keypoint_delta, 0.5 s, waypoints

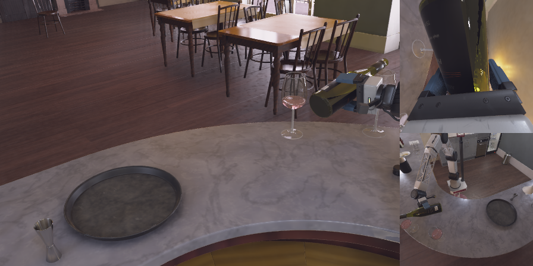R 399 442 1067, -76 6 64, -18 -98 -12, 79. Camera 1709, -3 46 89, 100 6 0

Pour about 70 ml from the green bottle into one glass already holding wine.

R499487498490484494508501506
